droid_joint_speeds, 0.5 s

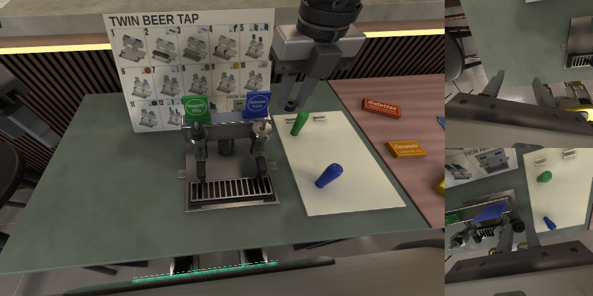R joints 110 48 -95 119 -73 93 -109, 364 -166 202, 0 0 -100, -1 -100 0, 25. L joints 95 72 -73 128 -75 106 -142, 321 274 210, 0 0 -100, -35 -94 0, 59. Torso joints 332. Base. Head -6 55. Camera 112 -8 428, 57 -6 -82, -10 -99 0

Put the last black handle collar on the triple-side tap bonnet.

[0.04, -0.29, 0.08, 0.04, 0.10, -0.04, 0.34, 0.79, 0.00, 0.00, 0.00, 0.00, 0.00, 0.00, 0.00, 0.46, 0.000, 0.000, 0.000, 0.000, 0.00, 0.00]
